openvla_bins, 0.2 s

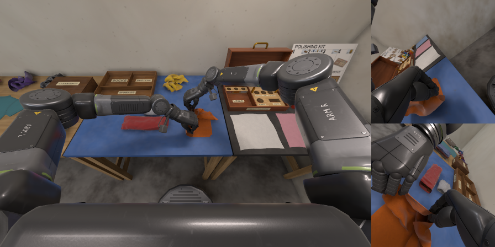R 28 -84 700, 0 57 82, -100 0 0, 0, tips 14 40 125, 19 52 126, 4 49 126, -13 47 122, -28 49 109. L 29 38 621, 15 57 81, -99 9 12, 0, tips 15 -42 126, 22 -48 125, 3 -49 127, -13 -47 122, -28 -49 110. Base. Head 0 54. Camera 624, 0 -58 -82

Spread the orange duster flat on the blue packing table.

115 139 138 128 128 128 2 128 128 128 128 128 128 128 128 128 128 128 128 128 128 128 115 139 138 128 130 126 0 128 128 128 128 128 128 128 128 128 128 128 128 128 128 128 128 128 128 128 128
